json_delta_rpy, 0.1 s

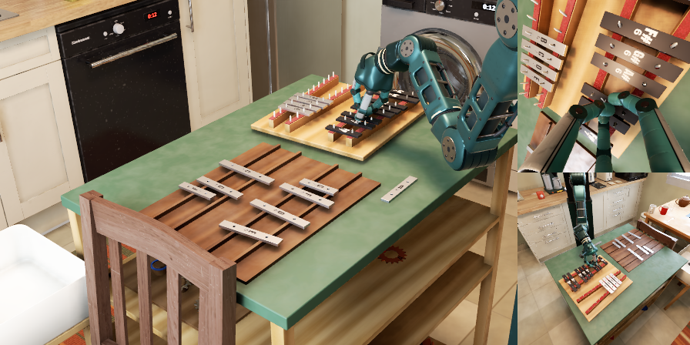R 607 -14 66, 36 11 -93, -86 -33 -38, 11, tips 0 10 143, 15 9 152, -13 8 152. Base. Camera -758 879 802, 80 -36 -48, -43 -90 -5

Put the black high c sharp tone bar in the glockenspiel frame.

{"arm": {"grip": 0.00, "thumb": {"thumb_x": 0.0, "thumb_y": -3.0, "thumb_z": 1.0}, "index": {"index_x": 2.6, "index_y": 2.1, "index_z": 1.6}, "middle": {"middle_x": -3.2, "middle_y": 2.9, "middle_z": 3.4}}}
